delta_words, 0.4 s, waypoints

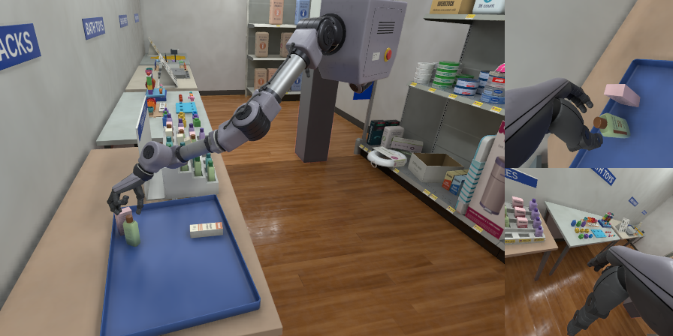R 250 274 1677, 0 100 0, -71 0 71, 96, tips 15 -12 123, 26 105 124, 5 106 125, -16 106 122, -40 102 103. L -396 600 873, -1 97 -24, 100 0 -2, 50, tips 15 -14 124, 23 -79 125, 5 -79 126, -11 -40 66, -27 -38 59. Base. Camera 742, 1 44 90, 100 -3 0

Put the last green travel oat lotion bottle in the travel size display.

R right 0 L down 23 tipaway 0 close 10t500495500i500506500m500507500r500500500l500500500
